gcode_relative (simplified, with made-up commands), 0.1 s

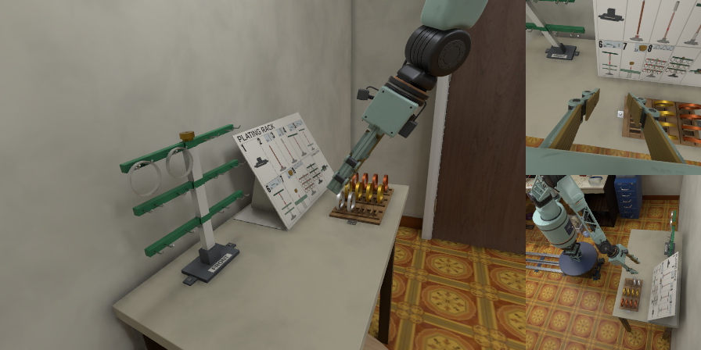R 826 -360 138, 53 8 -84, 1 -100 -8, 70. Camera 622 302 404, 53 -78 -33, -84 -53 -10

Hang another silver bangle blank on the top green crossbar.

G91 G1 X-7.3 Y-18.3 Z-8.6 A-0.7 B-0.2 C0.1 S70.2
